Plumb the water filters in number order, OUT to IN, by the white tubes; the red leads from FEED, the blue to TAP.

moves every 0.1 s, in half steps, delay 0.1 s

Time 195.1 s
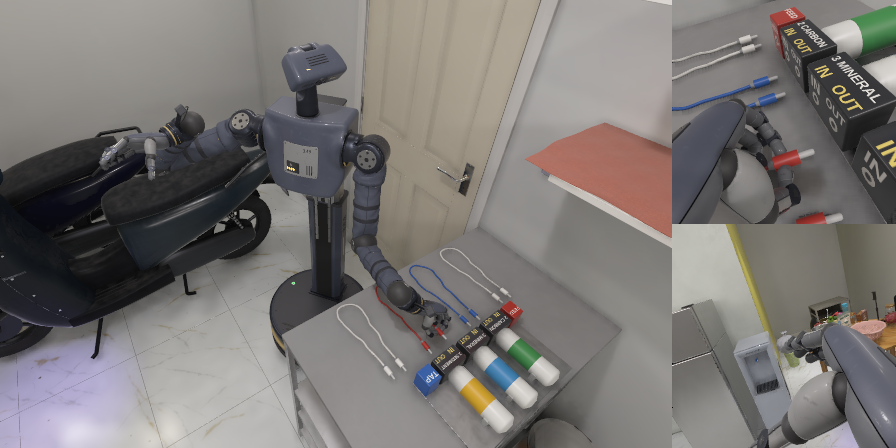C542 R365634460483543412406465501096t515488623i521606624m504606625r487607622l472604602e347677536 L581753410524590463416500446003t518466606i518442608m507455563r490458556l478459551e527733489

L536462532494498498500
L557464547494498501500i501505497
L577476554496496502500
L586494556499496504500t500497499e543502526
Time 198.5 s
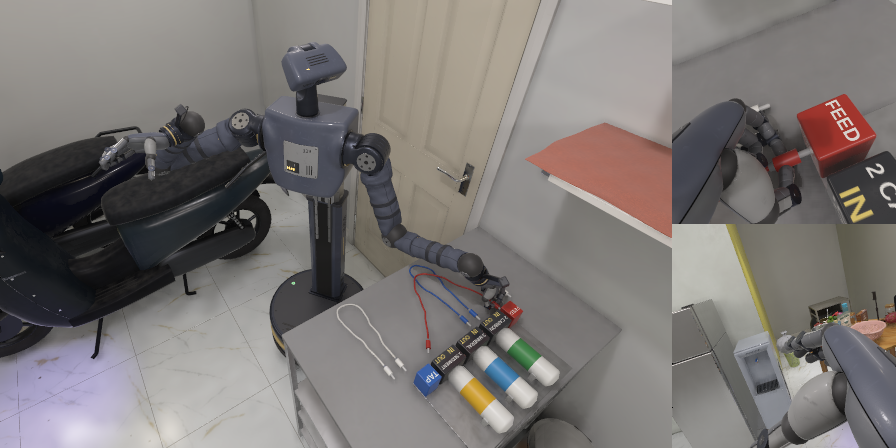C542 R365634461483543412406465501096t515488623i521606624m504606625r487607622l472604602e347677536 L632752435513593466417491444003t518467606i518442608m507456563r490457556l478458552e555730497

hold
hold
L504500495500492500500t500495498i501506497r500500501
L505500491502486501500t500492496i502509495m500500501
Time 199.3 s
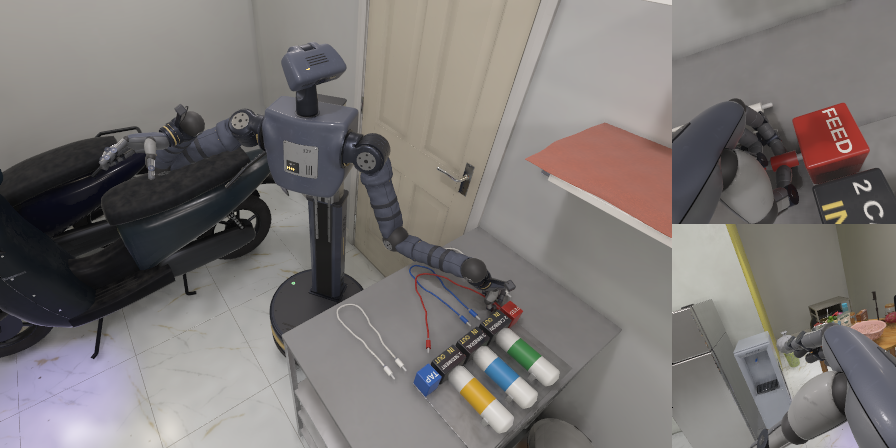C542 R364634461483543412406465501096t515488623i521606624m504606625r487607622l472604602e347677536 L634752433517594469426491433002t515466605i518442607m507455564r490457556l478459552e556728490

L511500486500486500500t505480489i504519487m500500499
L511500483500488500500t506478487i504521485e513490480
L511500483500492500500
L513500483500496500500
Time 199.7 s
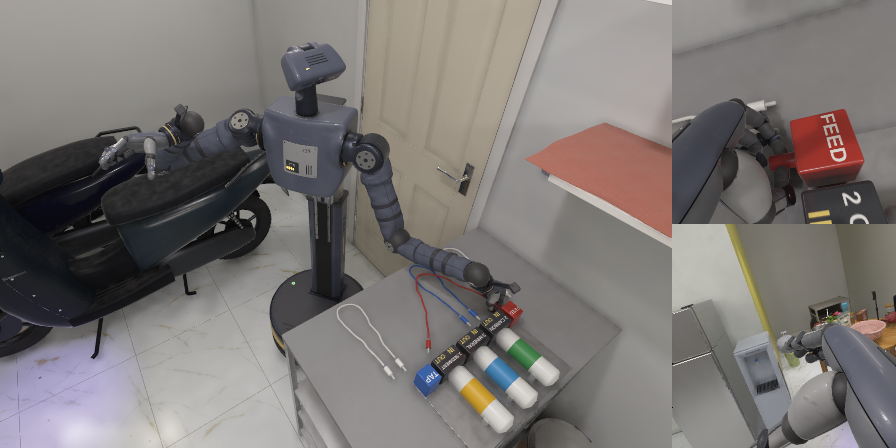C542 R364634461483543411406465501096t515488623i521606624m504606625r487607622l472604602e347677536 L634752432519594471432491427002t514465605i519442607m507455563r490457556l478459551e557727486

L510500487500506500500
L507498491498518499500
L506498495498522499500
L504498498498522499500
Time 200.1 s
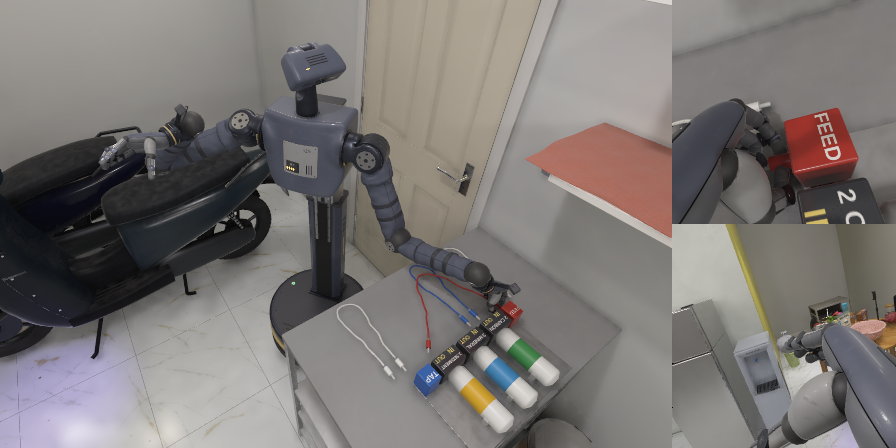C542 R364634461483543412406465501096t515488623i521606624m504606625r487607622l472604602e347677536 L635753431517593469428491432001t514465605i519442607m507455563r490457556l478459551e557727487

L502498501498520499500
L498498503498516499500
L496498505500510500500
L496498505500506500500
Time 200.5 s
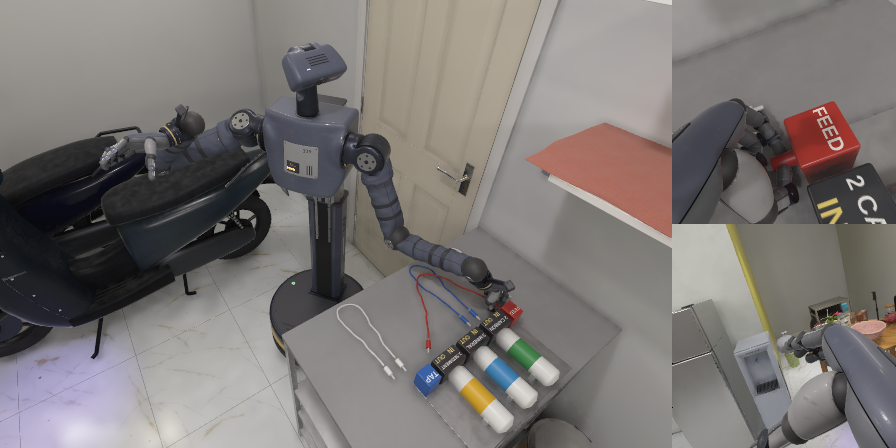C542 R365633460483543412407465501096t515488623i521606624m504606625r487607622l472604602e347677536 L634753432514593466419491442002t517465606i519442607m507455563r490457556l478459551e557729493

Lt503478485
hold
hold
L497498500t501488494i502512494
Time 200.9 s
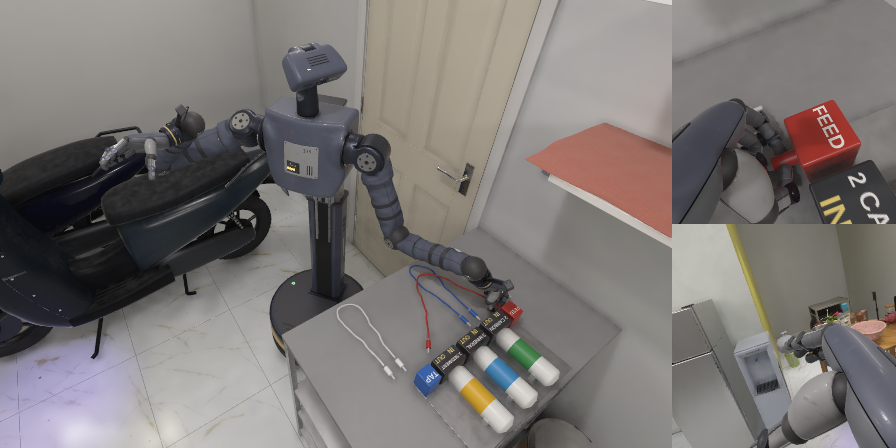C542 R365633460483544412407465501096t515488623i521606624m504606625r487607622l472604602e347677536 L634753432514593466419491443002t517465606i519442607m507455563r490457556l478459551e557729494

L497496500t500500501i500501500
L495480506t500502500i500499500
L489462514t500503499i500498499
L482452517t500504499i500497499
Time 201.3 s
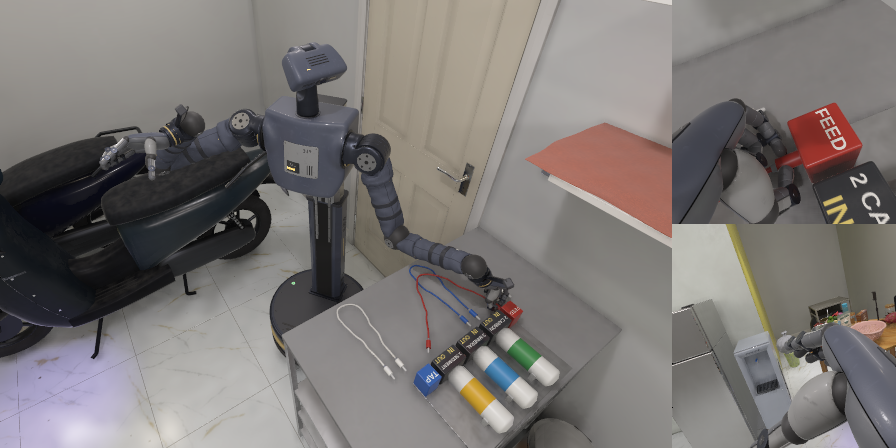C542 R365633460483543412407465501096t515488623i521606624m504606625r487607622l472604602e347677536 L633748433514593466419491443004t517467606i519441607m507455563r490457556l478459551e557729494

L475454513t500504500i499494500m500501504r500502502l500501501
L458468498497512498500m500502507r500502506l501502505
L441484482494524495500m500502508r500500505l501501504e477512530
L426494471493532492500m500500506r500500503l501501503
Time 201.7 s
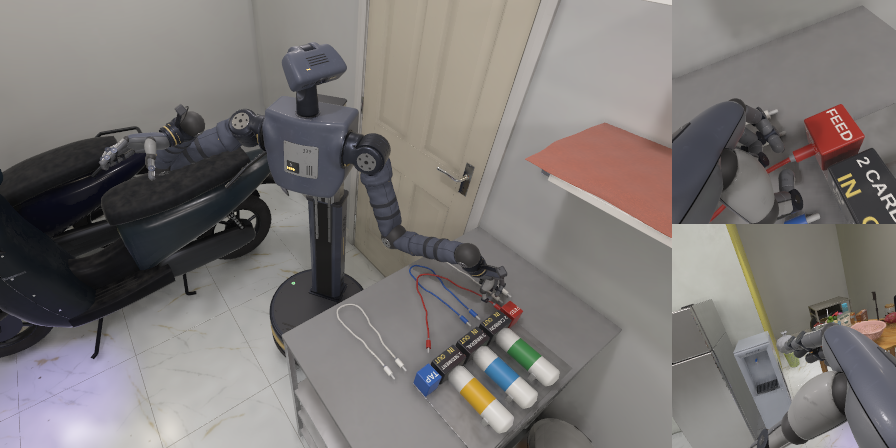C542 R365634460483543412406465501096t515488623i521606624m504606625r487607622l472604602e347677536 L626742434513592463415491448010t517471606i518435608m507457568r490459560l478460554e555730495

L417498461493534492500m500500504r500500502l500500502
L412502457493536492500e469512537
L412502457492536491500m500500502r500500502l500500502e501504554
L413504458492536491500r500500502e534492564
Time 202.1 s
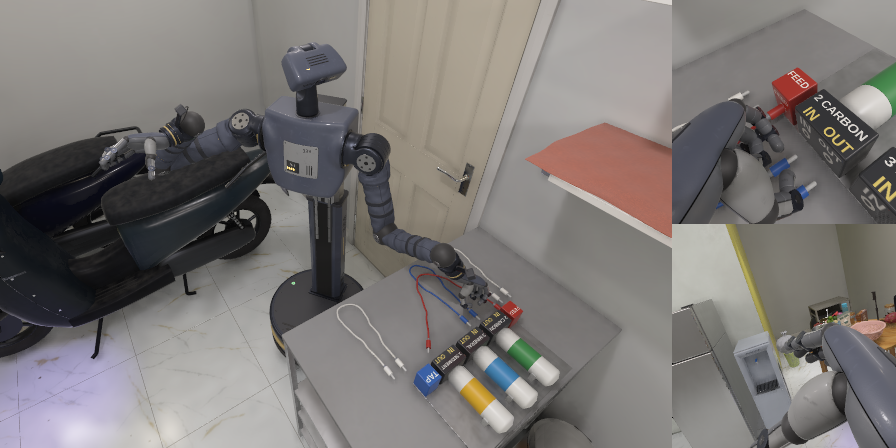C542 R364634460483544412406465501096t515488623i521606624m504606625r487607622l472604602e347677536 L606741424508589455404496474010t517471606i518435608m507457573r490459563l478460557e549733506

L417508461493536492500l501500502e550484559
L418516462496534495500r500500502e533488536
L421520462497532498500e507498513
L422522460500528500500l500500501e493504500
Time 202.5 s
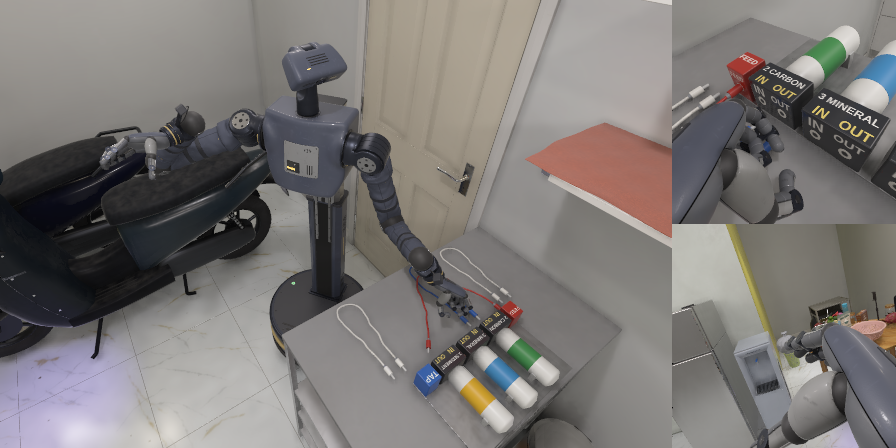C542 R365633461483543412407465501096t515488623i521606624m504606625r487607622l472604602e347677536 L590743417502588452400500496010t517471606i518435608m507457574r490459565l479461559e555731514

L425524463503524500500r500501501e490504490
L438524470504520501500
L453522479504516501500
L476512489
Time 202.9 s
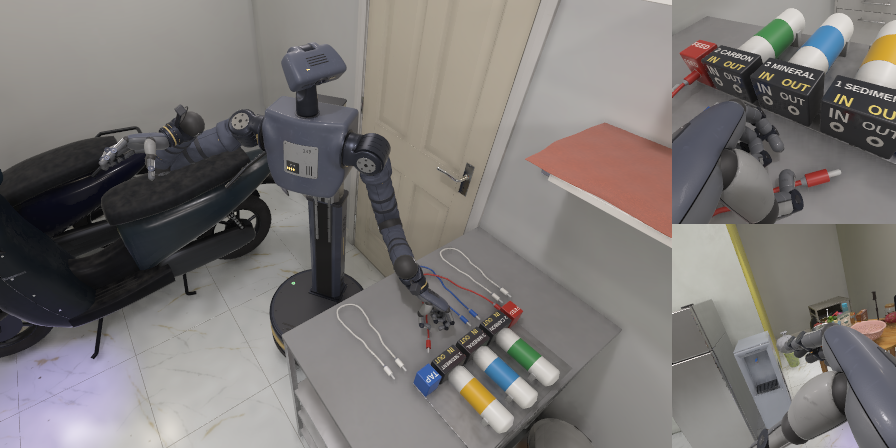C542 R365634460483543412406465501096t515488623i521606624m504606625r487607622l472604602e347677536 L574749409494589454401500514010t517471606i518435608m507457574r490460566l479461559e553732512

L492504497500504500500
hold
hold
hold
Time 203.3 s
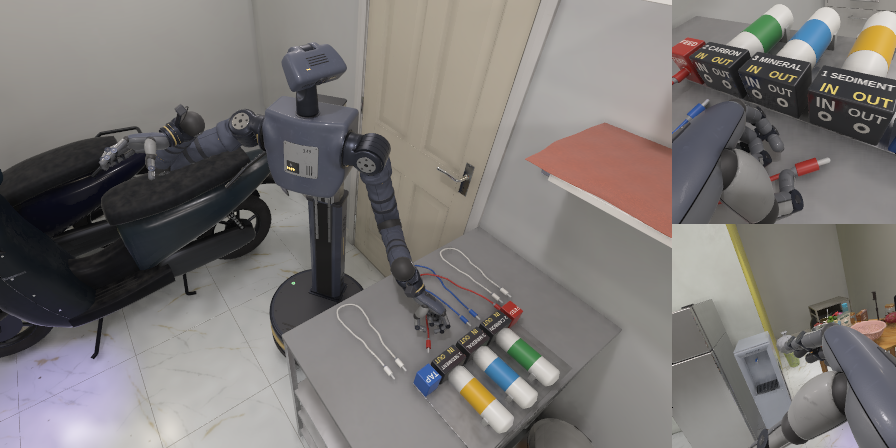C542 R365634460483543412406465501096t515488623i521606624m504606625r487607622l472604602e347677536 L573749408493589454401500515010t517471606i518435608m507457574r490460566l479461559e553732512

hold
L499516484503504500500
L496532472503506500500
L496536472503506500500
L498534483
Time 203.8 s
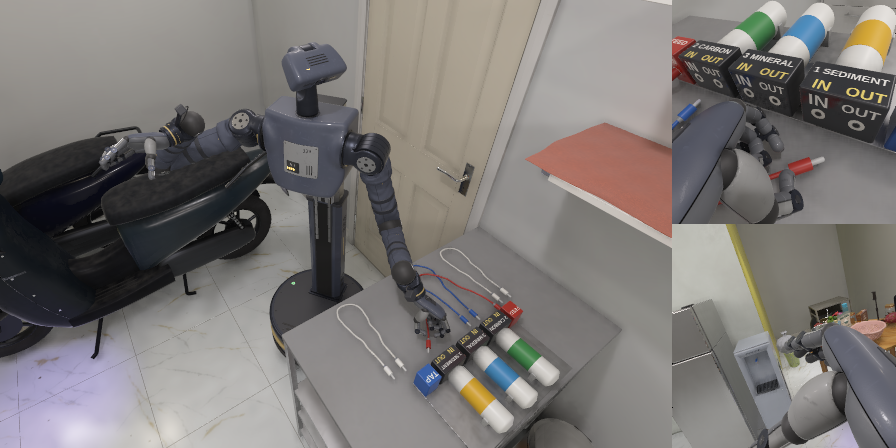C542 R365634460483543412406465501096t515488623i521606624m504606625r487607622l472604602e347677536 L573754405492589456402500518010t517471606i518435608m507457574r490460566l479461559e553732509

L499528492
L500522497
L500512500
hold
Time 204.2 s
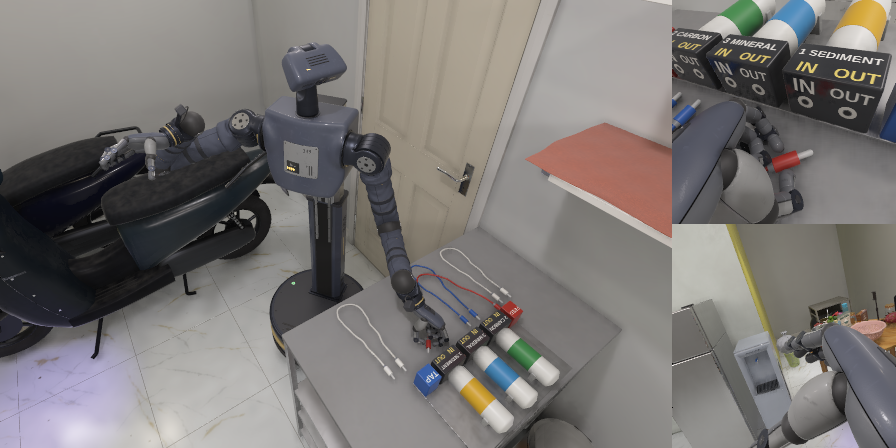C542 R365634461483543412406465501096t515488623i521606624m504606625r487607622l472604602e347677536 L572759403491590456402500519010t517471606i518435608m507457574r490460566l479461559e552732509

Lm499500500
Lt500496500i500504500
hold
Li501505500
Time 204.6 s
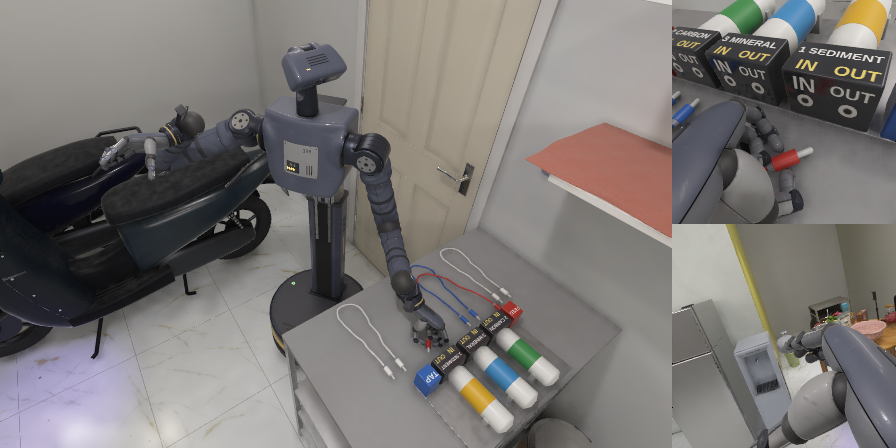C542 R365634460483543412406465501096t515488623i521606624m504606625r487607622l472604602e347677536 L572759403492590456402500519008t518469606i518437607m506457574r490460566l479461559e552732509

L500504500t500497500i501505500
Lt500503500
Lt500501500i500502500
Lt500494498i501506497m500500498r500499498l500500498
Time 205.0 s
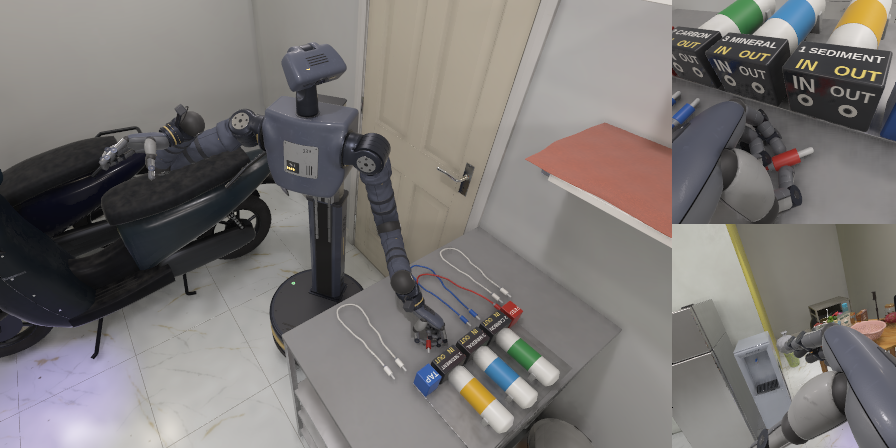C542 R365634461483543412406465501096t515488623i521606624m504606625r487607622l472604602e347677536 L572759403492590456402500519005t518469606i519441608m506457574r490460566l479461559e552732509

Lt501488495i502510494m501500497r500500497
L500502500t501487494i502512493m501500497l501500497
L500496500t501487494m500500497r500500497
L500490500t501490496i501510495m500500497r500500497l501499498e510496500
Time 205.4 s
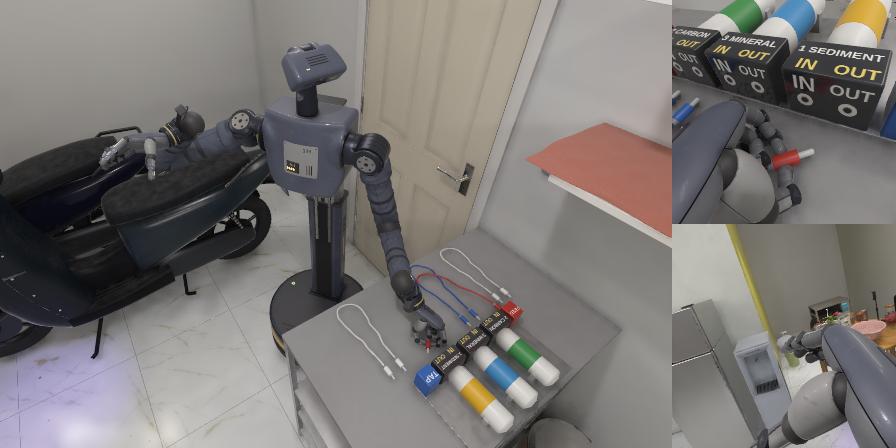C542 R364634460483543412406465501096t515488623i521606624m504606625r487607622l472604602e347677536 L572759403491590457402500519002t518466605i519442607m507457571r490460563l479461557e552732509

L500480500t500494498i501506498m500500497r500500497l500500498e511496499
L502474501t500496498i501505498m500500497r500500497l500500498
L500472503m500500497l500500498
L500476503500502500500m500500497r500499497l500499498
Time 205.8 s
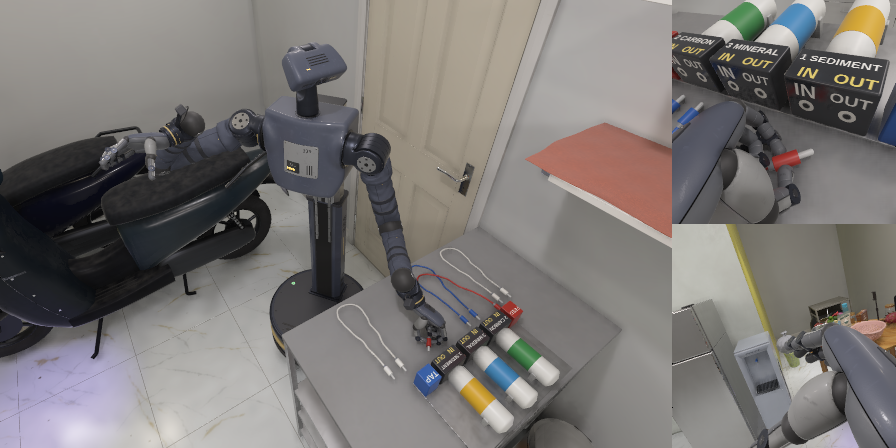C542 R365634460483543412406465501096t515488623i521606624m504606625r487607622l472604602e347677536 L572755403492590457402500519002t518466606i518442608m506457567r491460560l479460554e553731508

L500486503m500500497l500499498
hold
Li501506497m500499499r499499499l500499498
hold
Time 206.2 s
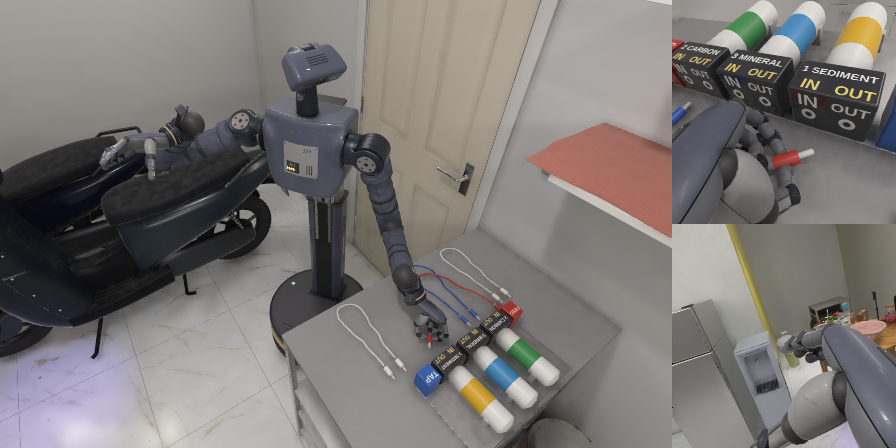C542 R365633460483543412406465501096t515488623i521606624m504606625r487607622l472604602e347677536 L573753404491590457402500520002t518466606i518441608m506457563r490459557l478459552e554731508

L500498500500498500500
L500498500500492500500t501496498i501505497m500499499r500499499
L498498499500484503500i501505498
L498500499500480503500r500498499
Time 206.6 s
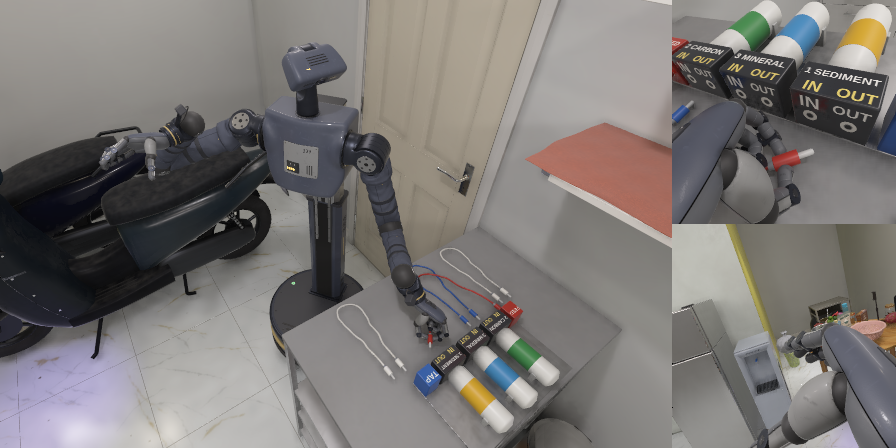C542 R365633460483543412406465501096t515488623i521606624m504606625r487607622l472604602e347677536 L572753404493590456401499514003t518466606i518441608m506455563r490458556l478458551e551732507

L500500497500478503500t500497499
L500500497502478501500
L500498497502478501500e497500478
L500498500500478503500m500500501e513496480
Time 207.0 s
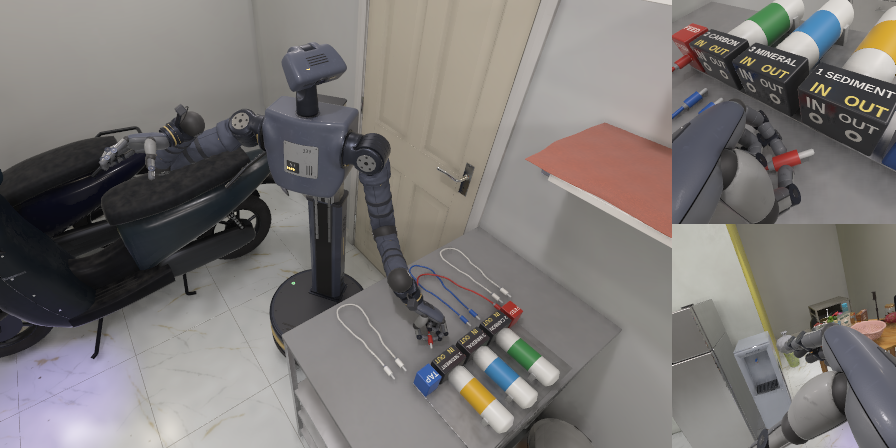C542 R365634460483543412406465501096t515488623i521606624m504606625r487607622l472604602e347677536 L572752403498590456400498500003t518467606i518441608m506455562r490457556l478458551e547733503

L503500500500478503500
L501500498500478503500
L500498497500478503500
L498498499502478501500
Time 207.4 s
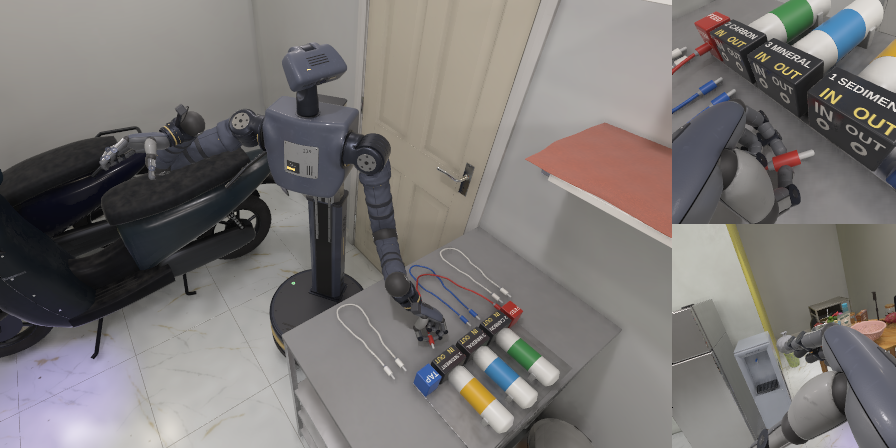C542 R365634460483543412406465501096t515488623i521606624m504606625r487607622l472604602e347677536 L573752403504590456402495482004t517467606i518441608m506455563r490457556l478458551e546732497

L498500499502478501500
L500500497500478503500
L501500498499478502500r500501501l500500501
L500500497499478502500e487496475
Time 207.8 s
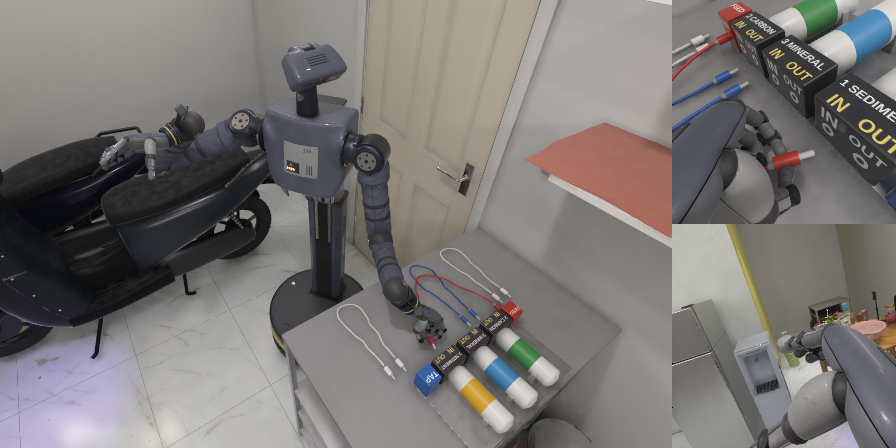C542 R365634460483543412406465501096t515488623i521606624m504606625r487607622l472604602e347677536 L573752403509590457406494468004t517467606i518441608m506455563r490457556l478458551e542732493

L500498497500478503500
L501498498500478503500
L500500497500476503500
L500500497500476503500
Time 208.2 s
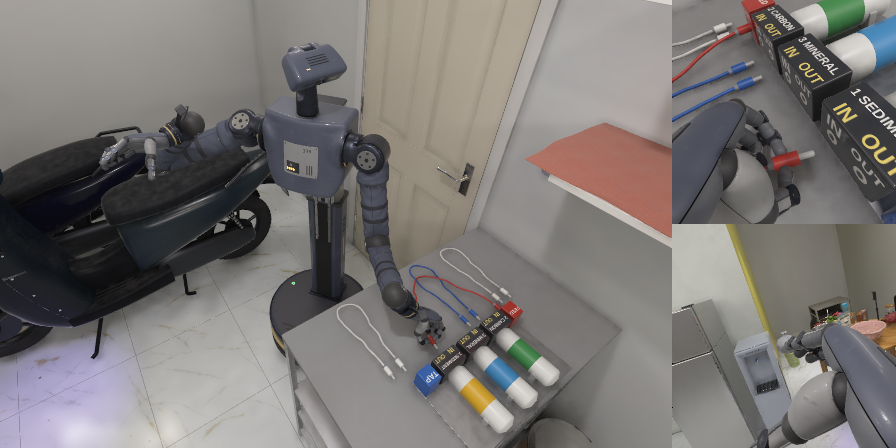C542 R365634460483543412406465501096t515488623i521606624m504606625r487607622l472604602e347677536 L573752402515590459413492450004t517467606i519441608m506455563r490458557l478458551e538731486

L501500496500480503500
L506500489502484501500
L509502485500490500500
L509502489500496500500
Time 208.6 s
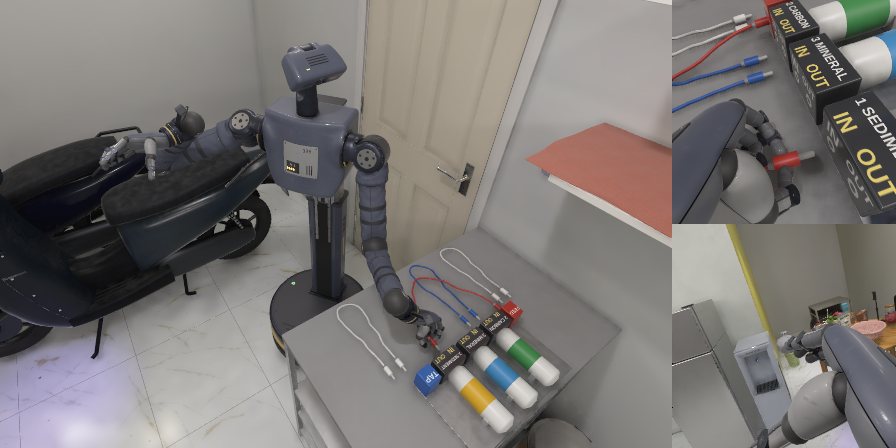C542 R365634460483543412406465501096t515488623i521606624m504606625r487607622l472604602e347677536 L574752400519590462420491441003t517467606i519441608m506455563r490458557l478458551e535730480

hold
hold
hold
hold
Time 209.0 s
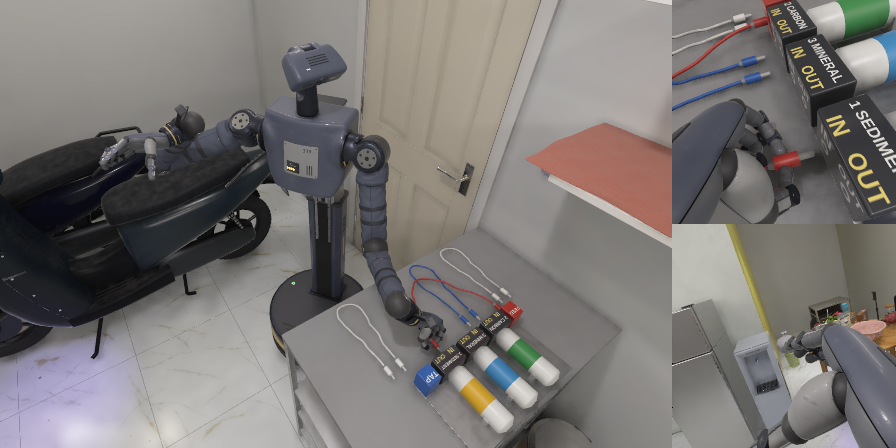C542 R365634460483543412406465501096t515488623i521606624m504606625r487607622l472604602e347677536 L575752400519590462420491440003t517467606i519442608m506455563r490458557l478458551e536729480

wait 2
L501500498500498500500
L504500495502494501500
L505498494502494501500
L504498495502494501500
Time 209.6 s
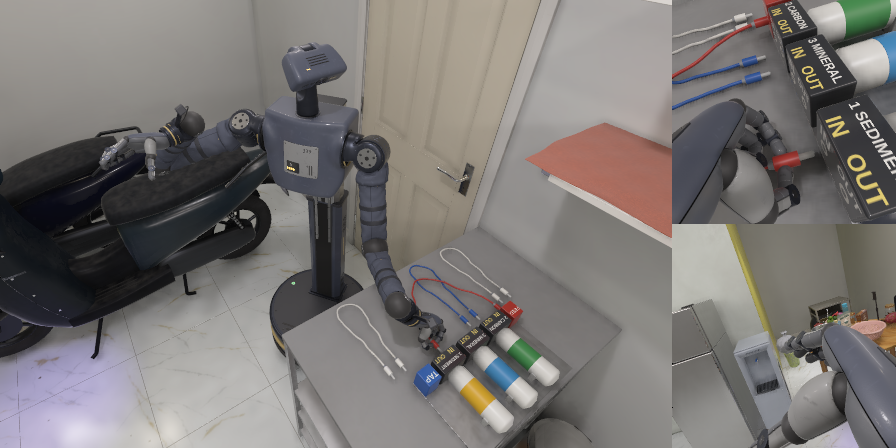C542 R365634461483543412406465501096t515488623i521606624m504606625r487607622l472604602e347677536 L575752399519591463422491438003t517467606i519442608m506455563r490458557l478458551e535729478

L502500497
L504500495500496500500
L505500494500496500500
L506500492
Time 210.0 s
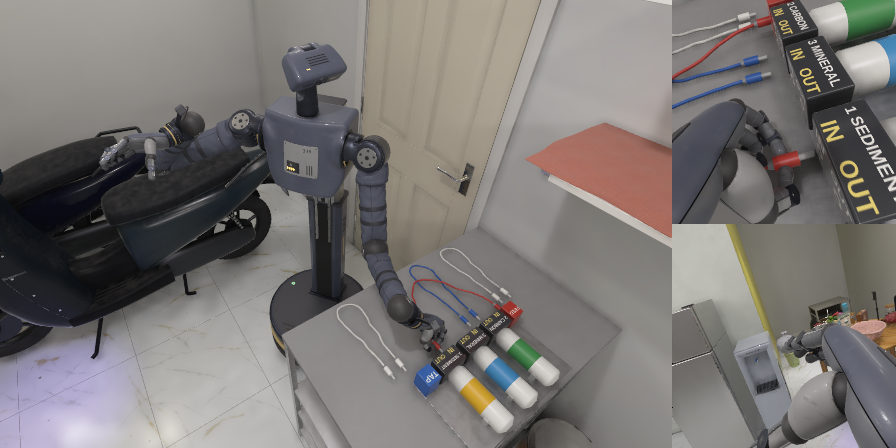C542 R365634460483543412406465501096t515488623i521606624m504606625r487607622l472604602e347677536 L576752398520591464424492436003t517467606i519442608m506455563r490458557l478458551e535728476

L506500489
L505500491
L504500495
hold
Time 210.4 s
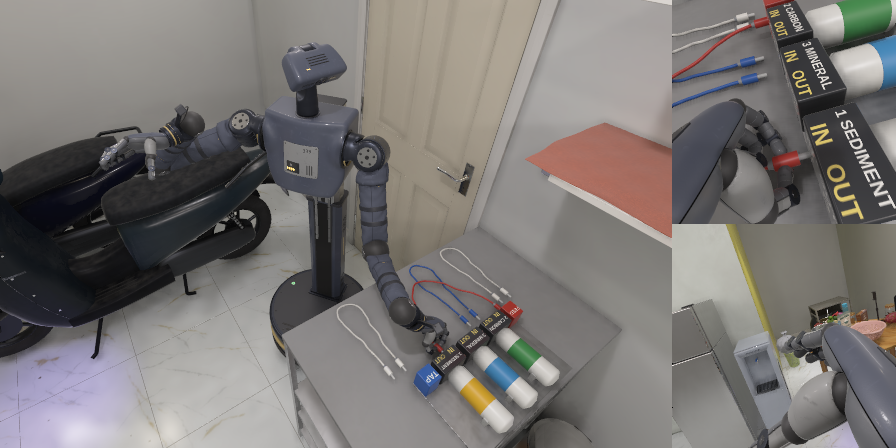C542 R365634460483543412406465501096t515488623i521606624m504606625r487607622l472604602e347677536 L577752396521591464424492435003t517467606i519441608m506455563r490458557l478458551e536727474

Lt502496498
Lt503495498i501506497
Lt502497499i500504498
Lt502496498i501505497r500499499
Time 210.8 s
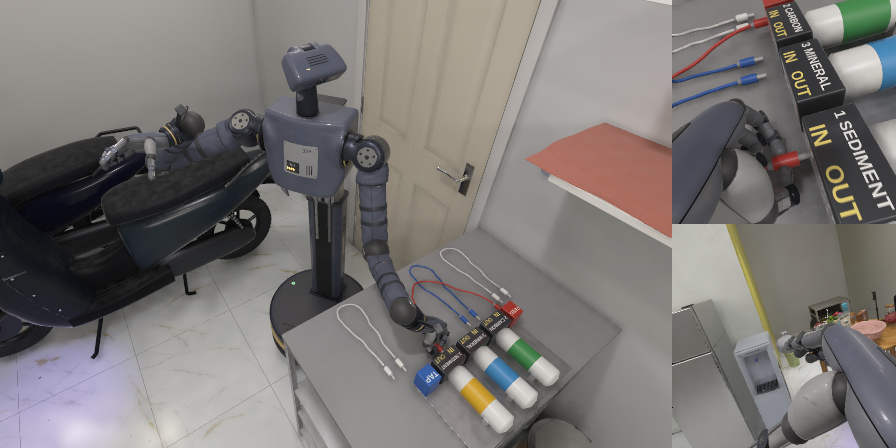C542 R365634460483543412406465501096t515488623i521606624m504606625r487607622l472604602e347677536 L577752396521591464424491435003t517466606i518442608m506455563r490458557l478458551e536727474

L501500498t502492496i502508495r499500500
L505500494502496501500t503486493i503513492m500500501r500500501
L507500490502492501500t504480488i504519487
L509500489500490500500t504477486i504521485r500500499
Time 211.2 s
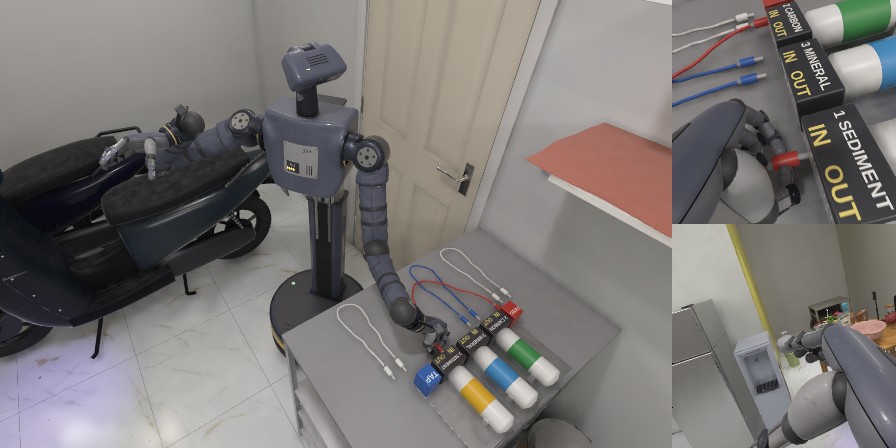C542 R364634461483543412406465501096t515488623i521606624m504606625r487607622l472604602e347677536 L578752396521591465425491434003t517466606i518442607m506455564r490457557l478458551e535726472

L510500487500490500500i505520486m500500499
L511500489502490501500
L513498487500492500500
L514498485500494500500t506478486
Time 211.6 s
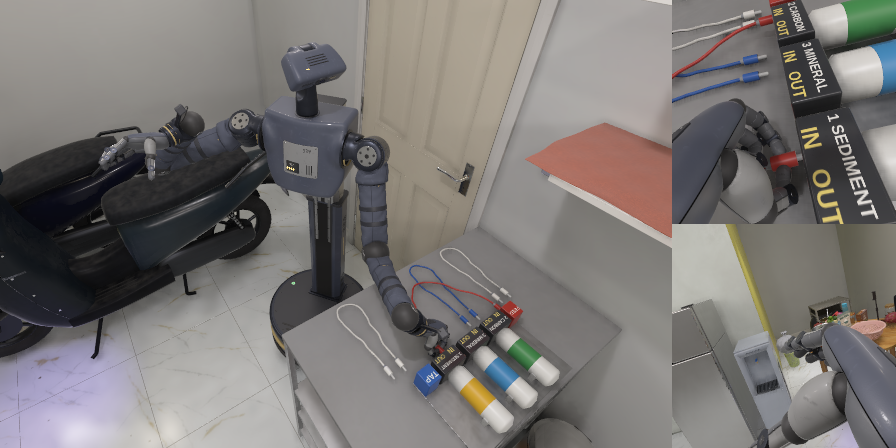C542 R364634461483543412406465501096t515488623i521606624m504606625r487607622l472604602e347677536 L578752394523592467430492429002t515465606i518442607m506455563r490457556l478458551e535724469

L512498484500494500500
L513498483
L512500484t506477485i505522485r500499499l500500499
L511498489497504500500
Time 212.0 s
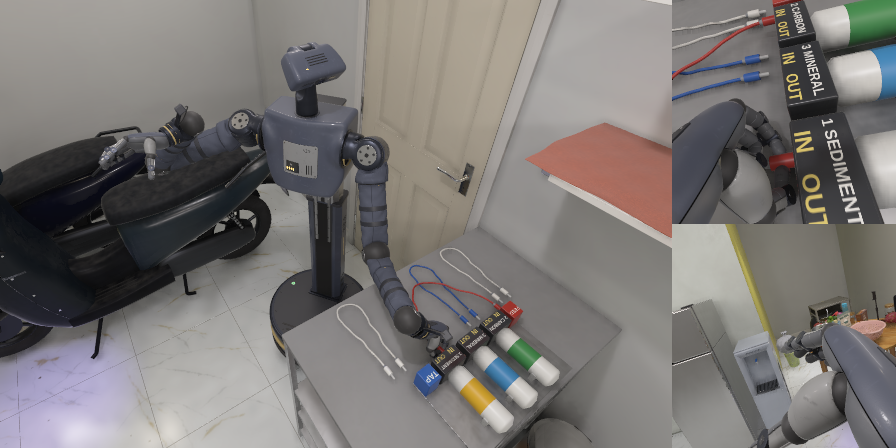C542 R364634461483543412406465501096t515488623i521606624m504606625r487607622l472604602e347677536 L579753393524592468432492427002t514465605i518442607m506455563r490457556l478458551e535723467

L510498490497510500500
L506498495498512499500
L503498500498510499500
L500498503500508500500
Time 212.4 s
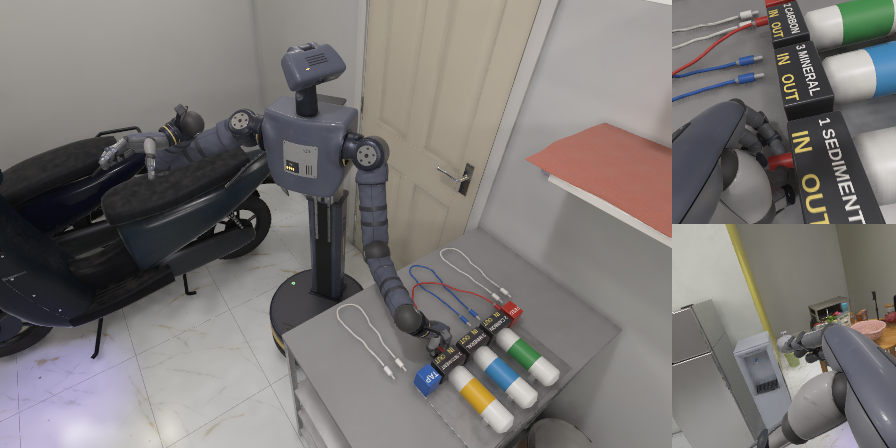C542 R364634461483543412406465501096t515488623i521606624m504606625r487607622l472604602e347677536 L580752393522591465428491431001t514465606i518442607m506455563r490457555l478458550e536724469

L499498504500506500500
L496498505500506500500
L496498505
L496498505
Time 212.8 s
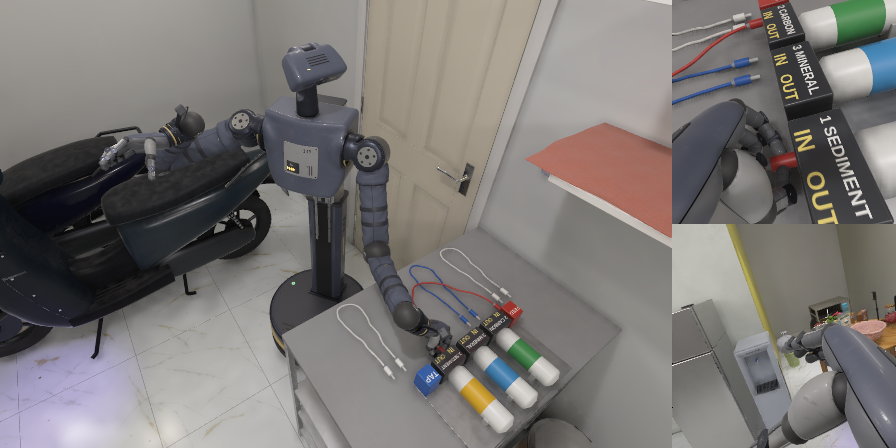C542 R365634460483544412406465501096t515488623i521606624m504606625r487607622l472604602e347677536 L579752394521591464425491435002t516465606i519443607m506455563r490457555l478458550e536726471

hold
hold
L499500502t503485492i503514492
L499496502t500497499i500503499
L497482508t500501500i500499500e508500503
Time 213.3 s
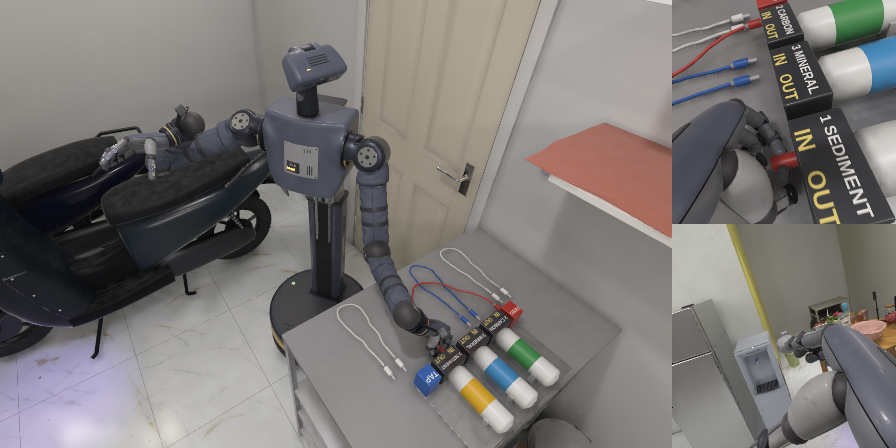C542 R365634460483544412406465501096t515488623i521606624m504606625r487607622l472604602e347677536 L579752394520591464425491435002t516465606i518442608m506455563r490457555l478458550e536726471

L492466514t500503500i500498500
L485456519t500504500i500497499
L477456517t500505501i499494500m500501503r500501502l500501501
L458466508499504494500t501503500m500501506r500504504l501502505
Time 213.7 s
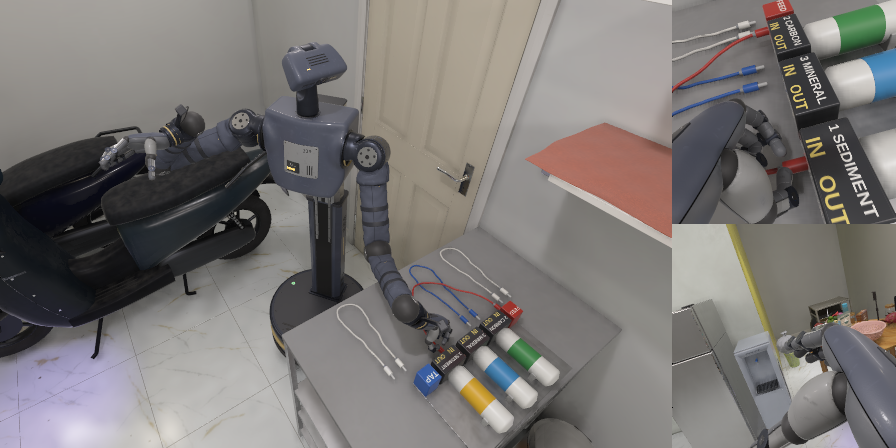C542 R365633460483543412406465501096t515488623i521606624m504606625r487607622l472604602e347677536 L577745397520591464425491435007t515469607i518439608m506455563r490457556l478458550e536726472

L438480498499508489500r500501505l501501504
L420496489497512485500t502500499m500500506r500501503l501502504
L409510483497512485500m500500505r500499505l501501504e464506510
L412522483499512489500t501500500m500500504l501501504
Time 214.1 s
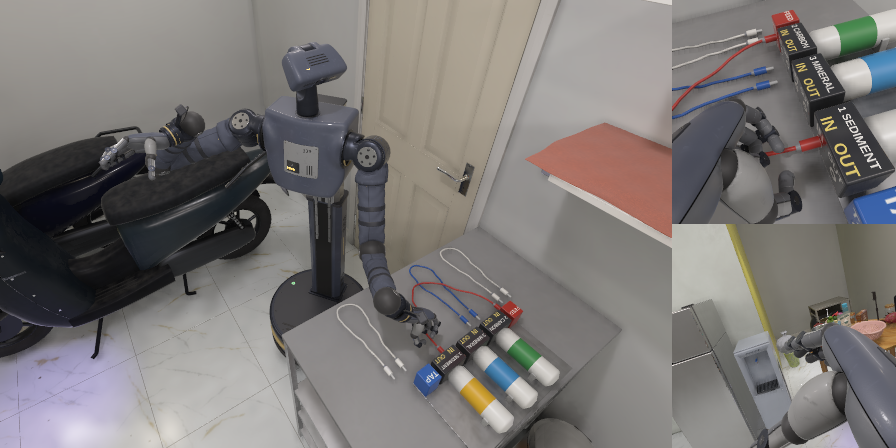C542 R365634460483543412406465501096t515488623i521606624m504606625r487607622l472604602e347677536 L563742396525588461420496440011t517471606i517435608m506456571r490459561l478461555e529727474

L424530484502510494500l500499503
L441534488504508501500m500500501r500500502l500500502
L459530491m500500501l500500501
L478518496r500501501
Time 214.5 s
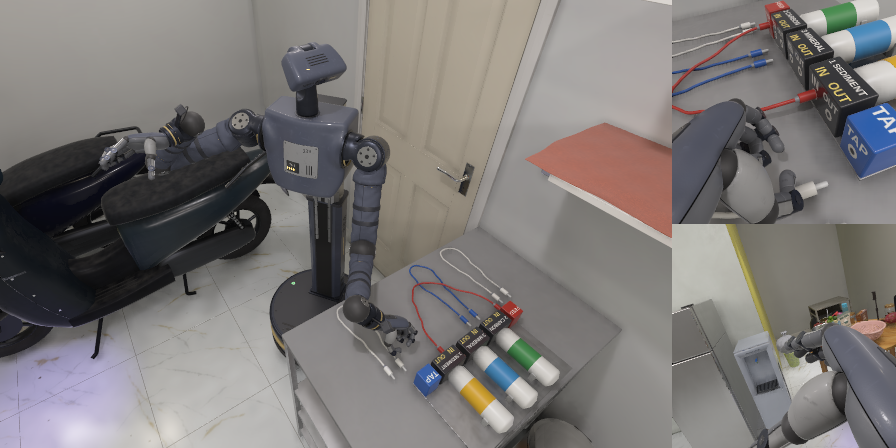C542 R364634460483544412406465501096t515488623i521606624m504606625r487607622l472604602e347677536 L548748393526588461416500445011t517471606i517435608m506456573r490459565l478461559e523727474

Lr500501501
hold
hold
hold
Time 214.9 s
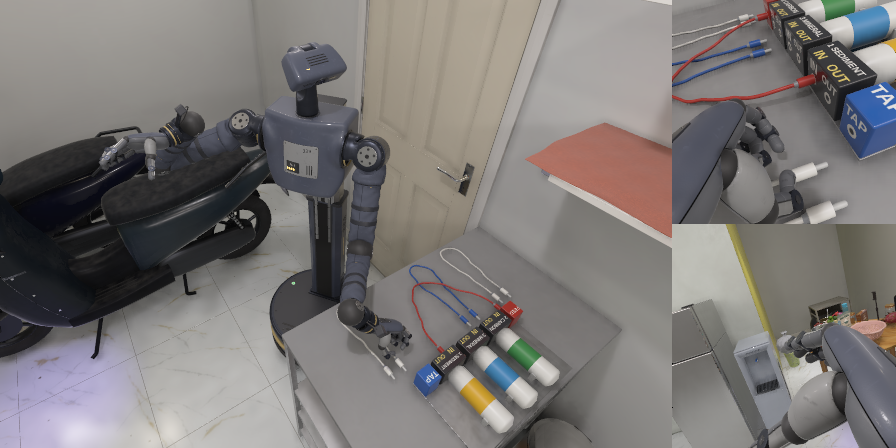C542 R365634460483543412406465501096t515488623i521606624m504606625r487607622l472604602e347677536 L546750392525588461416500445011t517471606i517435608m507456574r490460566l479461560e522727474

L509516492503502502500
L515530484508502503500
L515532484
L510528487503500502500
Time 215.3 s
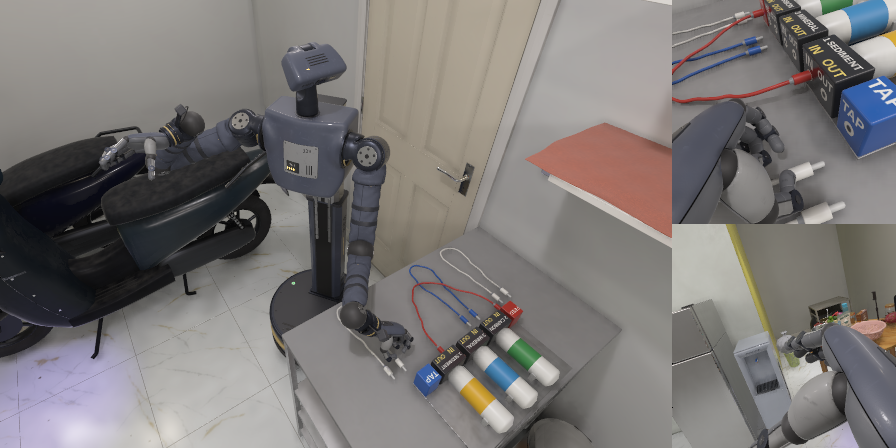C542 R365634460483543412406465501096t515488623i521606624m504606625r487607622l472604602e347677536 L548754390524590463416500446011t517471606i517435608m507456574r490460566l479461560e523726472

L503522492
L496516495
L492514497
L492512497
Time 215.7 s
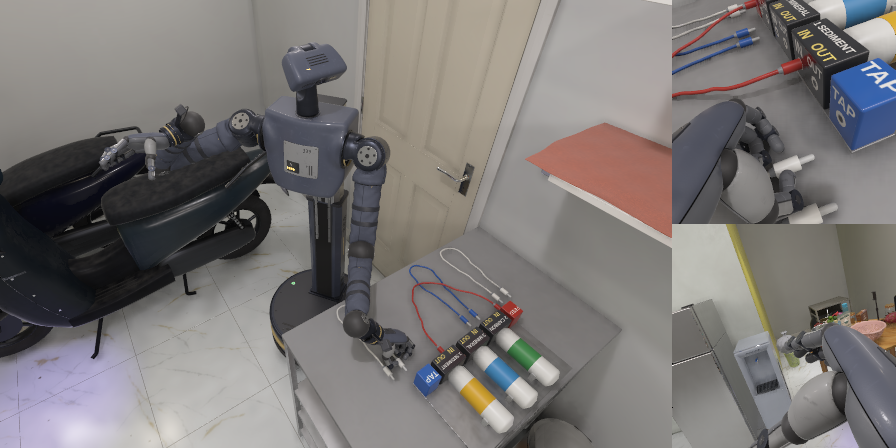C542 R365634460483543412406465501096t515488623i521606624m504606625r487607622l472604602e347677536 L549758389523590464416500446011t518471606i517435608m507456574r490460566l479461560e522725471

L495508496
hold
hold
Lt500496500i501504500
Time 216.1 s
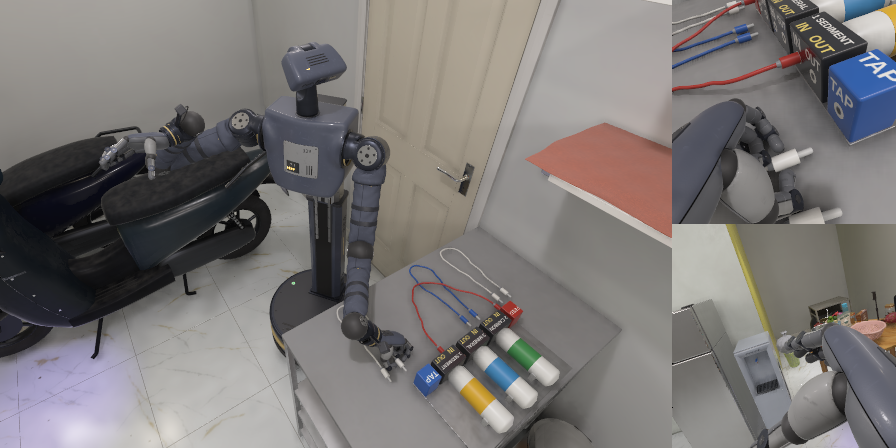C542 R365633461483543412406465501096t515488623i521606624m504606625r487607622l472604602e347677536 L548759388523590464416500446010t518471606i517435608m507456574r490460566l479461560e522725471

Li501505500
Lt500496500
Li500505500
Lt500502500i499500500
